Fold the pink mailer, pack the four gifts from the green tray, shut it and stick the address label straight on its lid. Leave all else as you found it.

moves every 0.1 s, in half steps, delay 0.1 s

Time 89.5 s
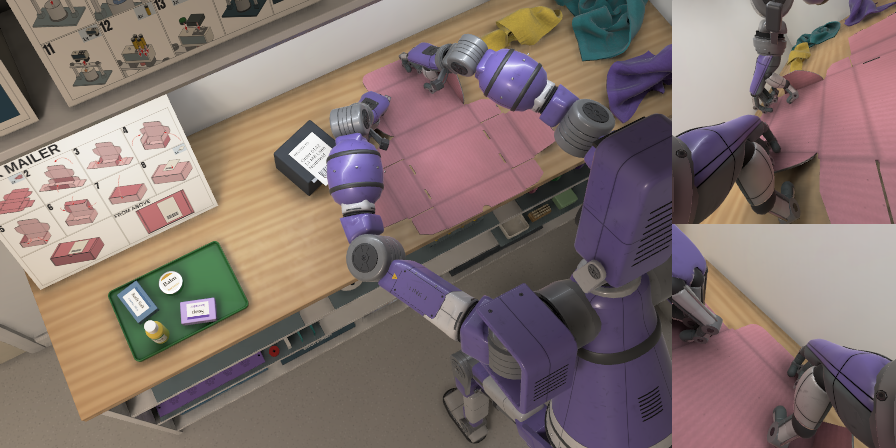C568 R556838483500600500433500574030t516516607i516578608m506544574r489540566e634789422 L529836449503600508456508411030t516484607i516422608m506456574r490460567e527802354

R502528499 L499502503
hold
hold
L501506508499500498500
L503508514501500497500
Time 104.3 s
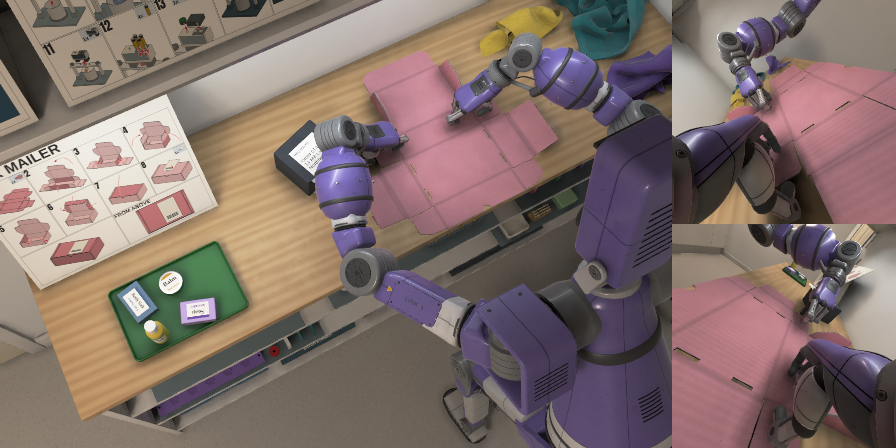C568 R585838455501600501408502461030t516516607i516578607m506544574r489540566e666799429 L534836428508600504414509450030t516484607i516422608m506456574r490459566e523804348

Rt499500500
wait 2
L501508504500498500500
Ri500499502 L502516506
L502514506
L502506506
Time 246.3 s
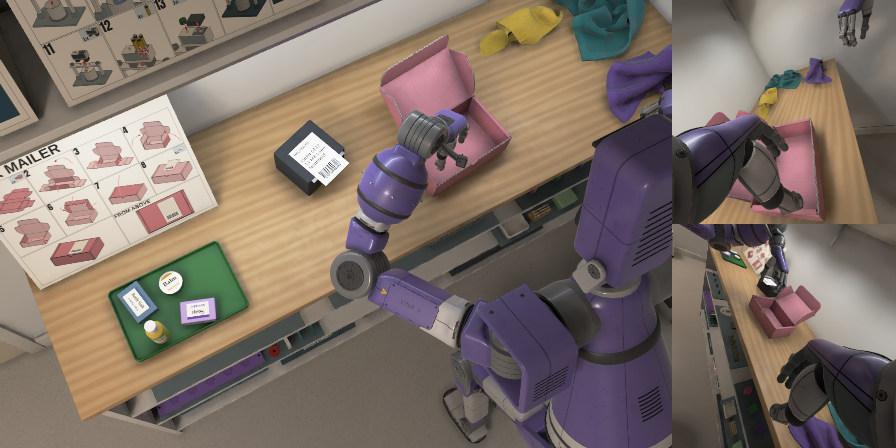C568 R676795426500600500406500535031t515524624i523570625m506570625r490540567e745775369 L566799414512599493450500413063t515492624i524414626m506414626r490460566e518796346

B503511500
B504516500
B504520500
B505523500
B505526500
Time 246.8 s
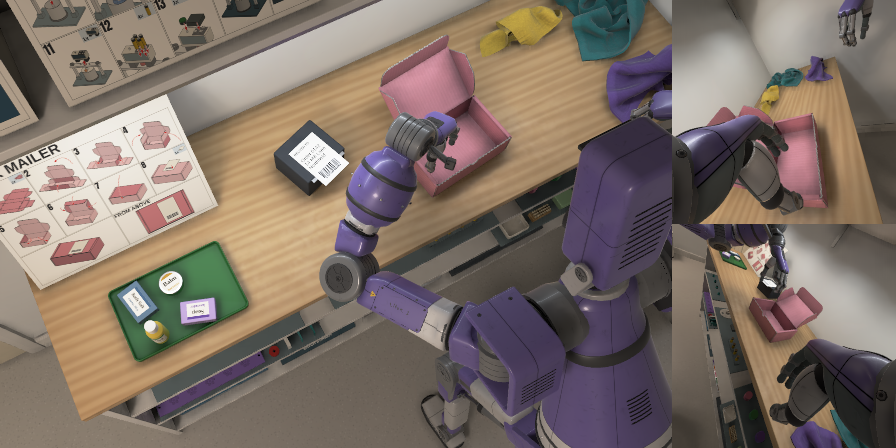C568 R669795423500600500406500535031t515524624i523570625m506570625r490540567e737775367 L558799412511599493450500413063t515492624i524414626m506414626r490460566e510796343

B506530500
B507533500
B507534500
B508536500
B508537499
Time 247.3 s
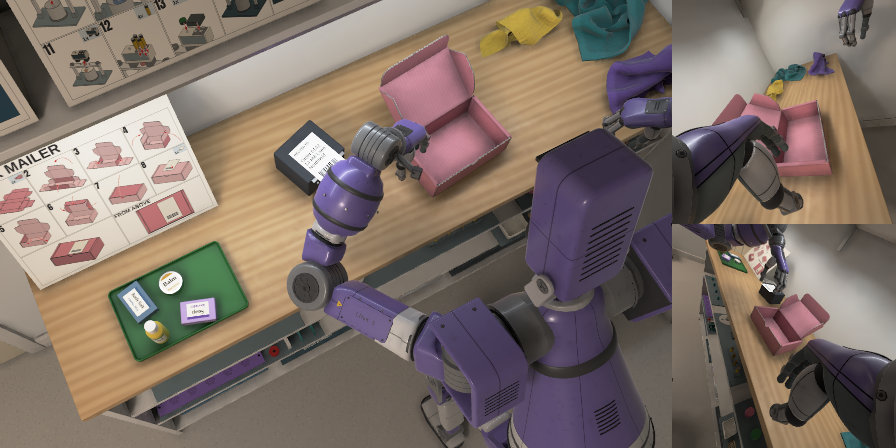C568 R652795418500600500406500535031t515524624i523570625m506570625r490540567e719775362 L542799407511599493450500413063t515492624i524414626m506414626r490460566e492796338

B508537499
B508538500
B508537500
B508537500
B507535500
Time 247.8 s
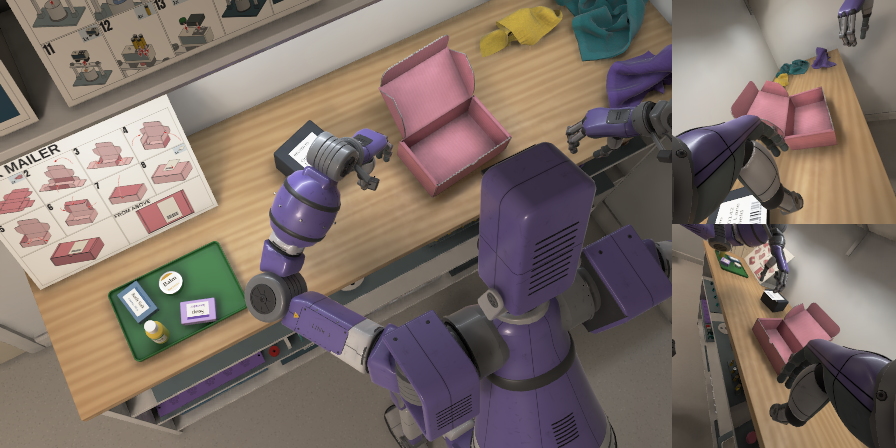C568 R632795412500600500407500536031t515524624i523570625m506570625r490540567e700775356 L522799401512599493450500413063t515492624i524414626m506414626r490460566e473796332

B507533500
B506530500
B506527500
B505523500
B504520500
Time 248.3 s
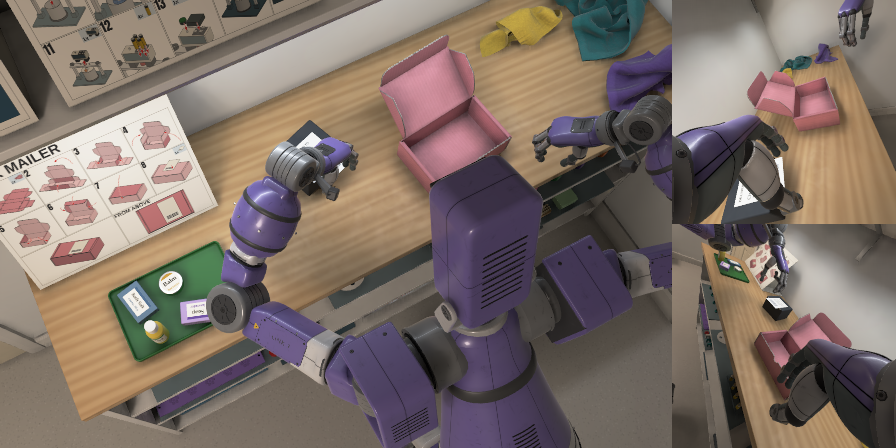C568 R616795407500600500407500535031t515524624i523570625m506570625r490540567e684775351 L505799396512599493450500413063t515492624i524414626m506414626r490460566e457796328

B503516500
B503511500
B502507500
hold
hold
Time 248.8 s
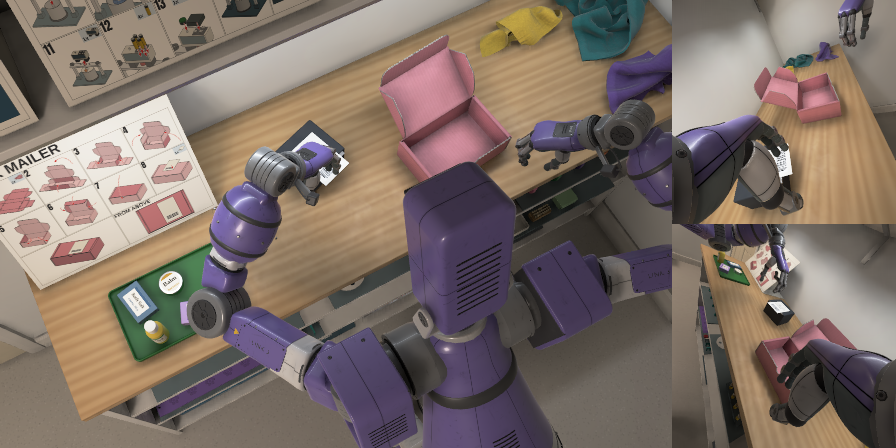C568 R609795406500600500407500535031t515524624i523570625m506570625r490540567e679775349 L499799394512599493450500413063t515492624i524414626m506414626r490460566e452796326

hold
L479500480502490495500t500498500i500499500m500501500
L452502457504480488500t500493500i500502499m500503499r500500499
L426502433505470481500t500499500i500499500m500501500r501500500
L411504417505464474500i500501500
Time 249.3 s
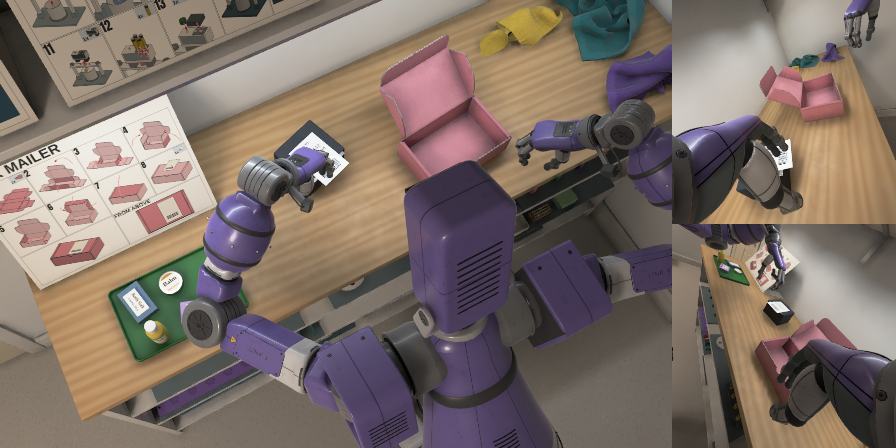C568 R610795406500600500407500535031t515524624i523570625m506570625r490540567e679775349 L493799388518598497459504409058t515489624i524415625m506416625r490460566e446800312

L407504412505462474500m500499500
L409504413506462476500
L429502431503470481500r499500500
L454502456501480487500
L463502467502484488500e505458416
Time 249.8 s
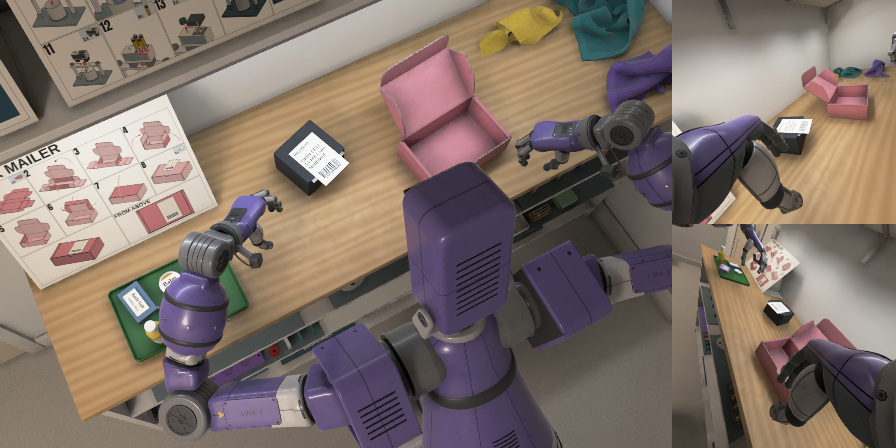C568 R610795405500600500407500535031t515524624i523570625m506570625r490540567e679775349 L472800368537592511492515401060t515491624i524415626m506415625r490460566e443797274

L465502467503486490500e509448419
L467502466501486491500e513468435
L462502464502482488500e521530461
L452504455503478486500e532582477
L444504447503476486500e538590481
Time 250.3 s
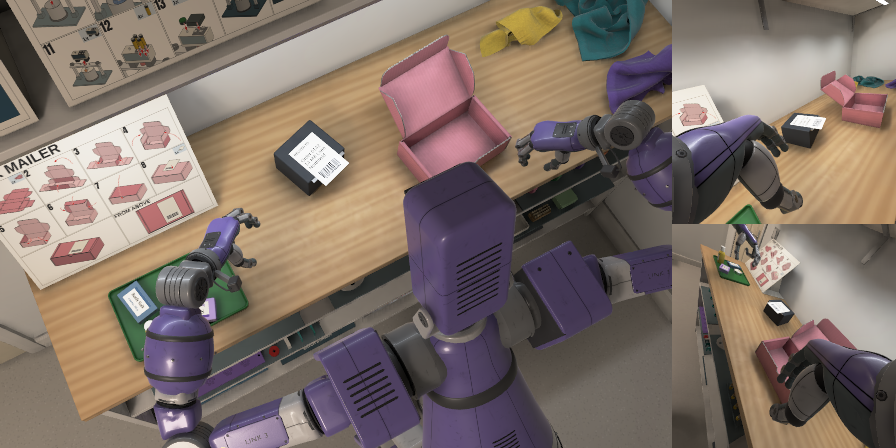C568 R610795406500600500407500536031t515524624i523570625m506570625r490540567e679775349 L462800359544588519509517402061t515491624i524415626m506415625r490460566e448799259

L437504439502474484500
L423506425503468480500
L412508415503462475500
L408508410505460474500
L407508408505460474500
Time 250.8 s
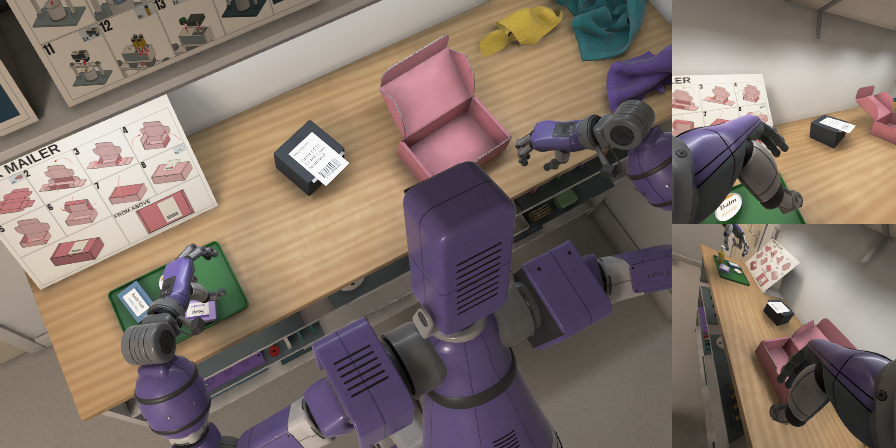C568 R610795406500600500407500535031t515524624i523570625m506570625r490540567e679775349 L442800340551577538541517410061t515491624i524415626m506415625r490460566e461817253

L410508409504460473500
L410508409504460473500
L411508411505460474500
L412516415505460474500
L421536426505462474500
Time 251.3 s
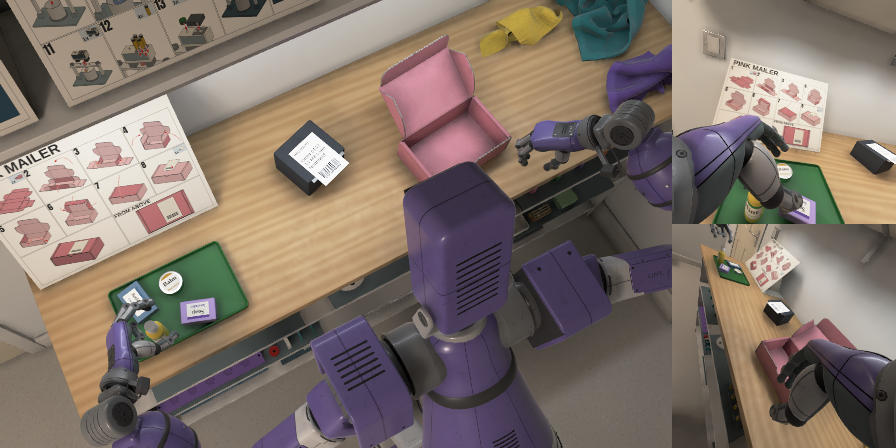C568 R610795406500600500407500535031t515524624i523570625m506570625r490540567e679775349 L418801316549562561574508433061t515491624i524415626m506415625r490460566e466821249

L443554449504468479500
L478566487502482488500
L503560514
L509534516
hold
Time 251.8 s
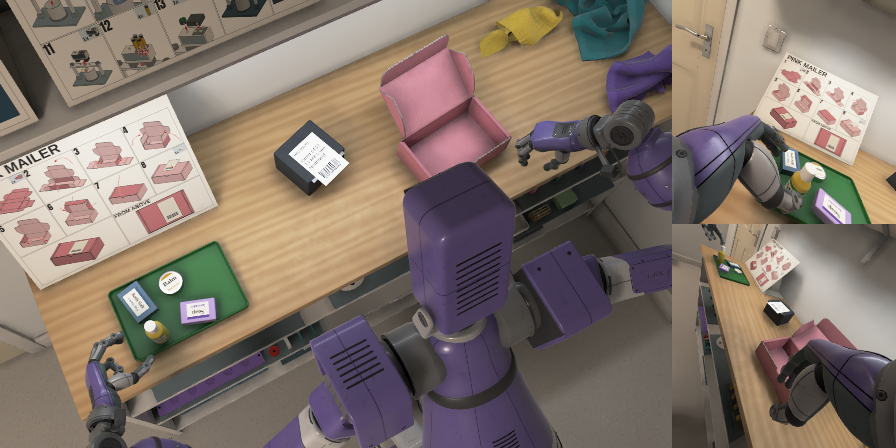C568 R610795406500600500407500536031t515524624i523570625m506570625r490540567e679775350 L409814310544554572585500447061t515491624i524415626m506415625r490460566e472826249

hold
L508512514
L516526528
L522534539
L521534541
